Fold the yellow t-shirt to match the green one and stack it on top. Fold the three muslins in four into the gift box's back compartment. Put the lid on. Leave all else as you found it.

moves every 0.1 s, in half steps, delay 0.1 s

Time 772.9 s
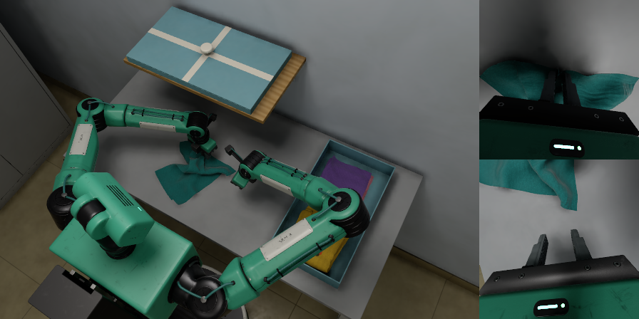C559 R471841431469591528553492585041e545750355 L437862466501600499577498436014e344794473

L499504498500500500493
L499504498
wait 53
L499502498
L499500498
L499498498
L499496498500500500495
L499492498
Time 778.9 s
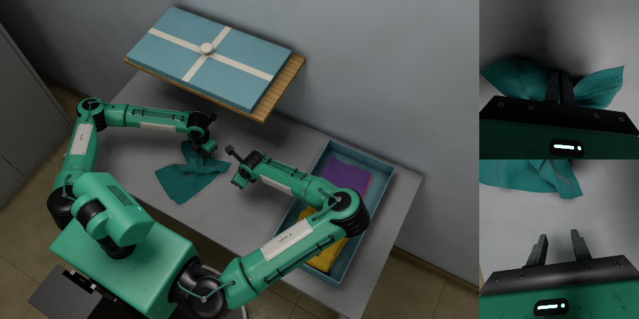C559 R471841431469591528553492585041e545750355 L437862466501600499576498436004e344794473

L498488497
L496486493
L495484491
L496488493
hold
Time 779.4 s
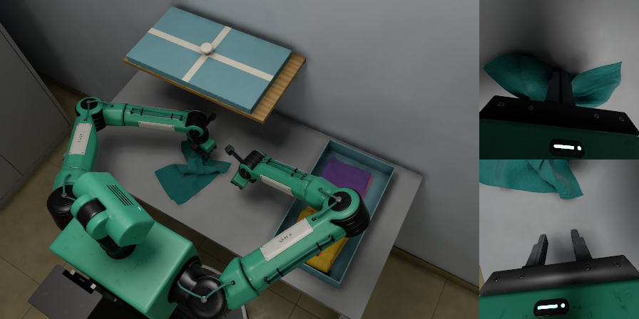C559 R471841431469591528553492585041e545750354 L437859465501600499576498436002e344793473

hold
hold
hold
R499494491502500503500 L498492492502500499500
R499490482505500504500 L495484484503500498500
R501484474508500507500 L492474475508502498500
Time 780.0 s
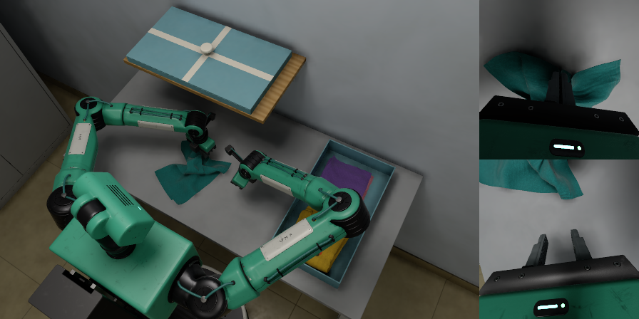C559 R471840430469591529553492585041e546750354 L436858465501600499577498436002e343793473

R501480469511500510500e520502456 L489466469510502497500
R504478467512502512500 L490462467511500496500
R505476469512502512500 L490460464510500497500
R505474474512500512500 L491458466509504495500
R507474477510500513500 L492458467507506496500
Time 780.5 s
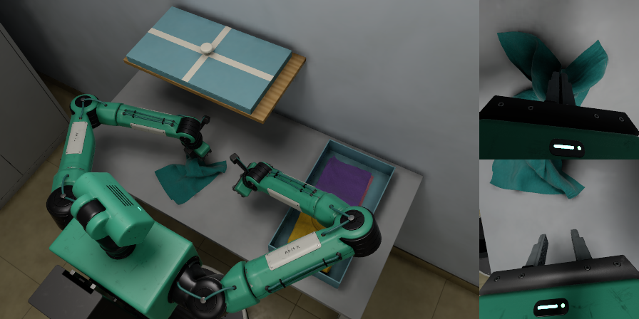C559 R472835423461584537554489583041e551751341 L434850457505600508576501435002e341789473

R509474481508500514500 L492458467505508497500
R510474482505500513503 L492456467504508495500
R510474482504498514500 L492452467504508495500
R510474482505498516500 L491454466502510496500
R510474482505500516500 L494452466502510496500
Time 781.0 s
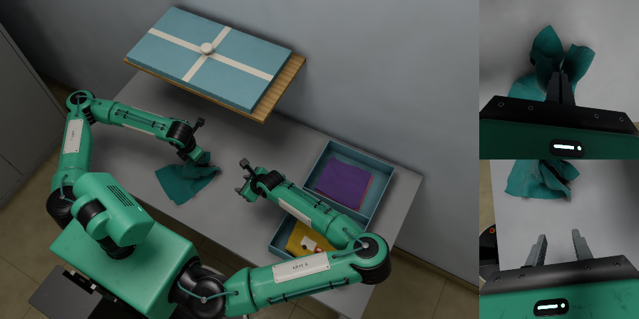C559 R475828418451576542555490583044e556756326 L432838448510599512572502430002e339784473

R509472483505500513500 L496452470502510496500e505472501
R508472486505500513500e506520459 L498452473502510496500
R509472488505500516500e506520459 L500450477502510496500
R508470490504500514500 L504450479501512495500
R506474490504498511503 L505452481500512496500
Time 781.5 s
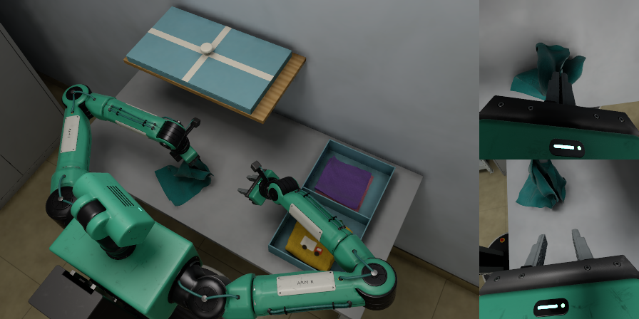C559 R478821414441566546557494582044e558763312 L432825441515598514565501424002e340777474

R506472490503498510500 L504450484499514498500
R506472490502498508500 L506448483497514499500
R504472491502498508500 L508446482497514499500
R502472492502498508500 L508446482497516499500
R505472493502500508500 L509446483497516499500
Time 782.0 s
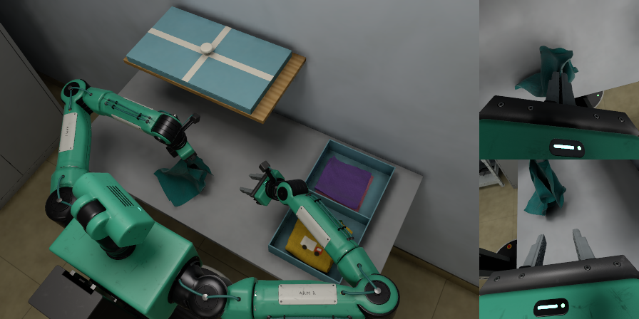C559 R480814411434559546556497583047e559767305 L434811436518598511554499416002e343770474

R505472493502500508503 L508446486497514499500
R503472494502498508500 L510446485497514499500
R502474492502498508500 L510446485496516498500
R503474494502498508500 L511446487496516498500
R503474494502498508500e498500492 L509446488499514498500
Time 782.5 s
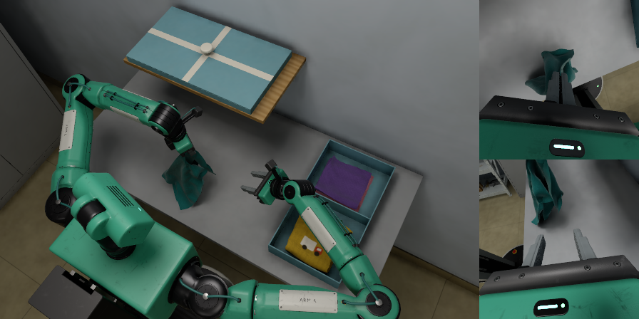C559 R481807409429553547555499584050e559769300 L437797432521598505542496409002e347764474

R503474494504498507500 L510446489499514498500e514472496
R503474494504500507503 L511448491500516496500
R501476495503500505500 L511446491500518496500
R501476495503498505500 L511446491500518496500
R504476495503498505500 L511446491501518497500
